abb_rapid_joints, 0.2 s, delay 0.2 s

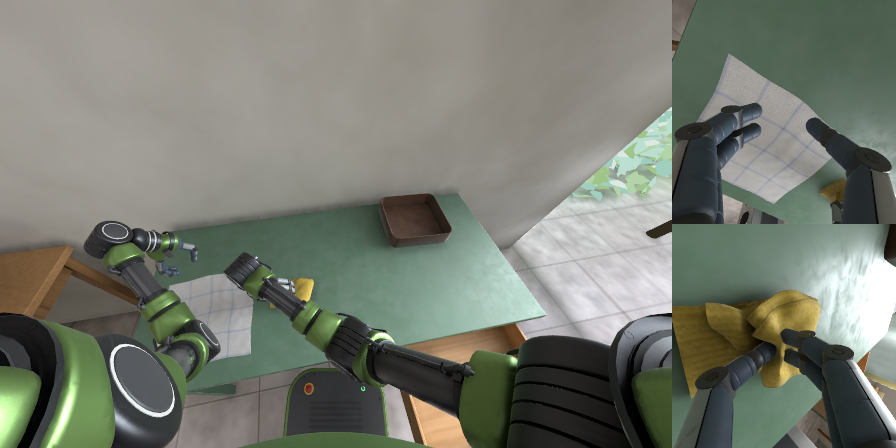R joints -57 29 69 -1 -98 132, 410 163 865, 18 -63 -76, 19 -73 66, 4, tips 0 -16 145, 12 5 148, -12 5 147. L joints 46 21 97 43 -111 108, 474 523 940, 0 0 -100, 71 -71 0, 45, tips 0 32 145, 12 -30 146, -12 -31 146. Torso joints 637. Base. Head 0 52. Camera 109 4 1636, 62 0 -79, 0 -100 0
T_ROB_R: MoveAbsJ [-57.3,29.0,69.2,-1.1,-98.2,132.0], vmax, fine, tool0;
T_ROB_R: g_MoveTo 3.6;
T_ROB_R: Set_thumb [0.0,-15.8,145.2];
T_ROB_R: Set_index [11.5,4.7,147.6];
T_ROB_R: Set_middle [-11.5,5.0,147.2];
T_ROB_L: MoveAbsJ [45.6,20.7,96.7,43.4,-111.0,107.8], vmax, fine, tool0;
T_ROB_L: g_MoveTo 45.0;
T_ROB_L: Set_thumb [0.0,31.5,145.2];
T_ROB_L: Set_index [11.5,-30.2,146.0];
T_ROB_L: Set_middle [-11.5,-30.9,146.2];
Set_torso [637.3];
Set_base [0.0,0.0,0.0];
Set_head [0.1,51.9];

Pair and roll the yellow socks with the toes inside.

T_ROB_R: MoveAbsJ [-57.6,29.8,67.1,-1.3,-98.1,131.4], vmax, fine, tool0;
T_ROB_R: g_MoveTo 0.0;
T_ROB_R: Set_thumb [0.0,-4.5,141.0];
T_ROB_R: Set_index [11.5,-5.0,142.9];
T_ROB_R: Set_middle [-11.5,-4.7,142.6];
T_ROB_L: g_MoveTo 45.5;
T_ROB_L: Set_thumb [0.0,31.6,145.1];
T_ROB_L: Set_index [11.5,-31.2,145.9];
T_ROB_L: Set_middle [-11.5,-31.2,146.2];
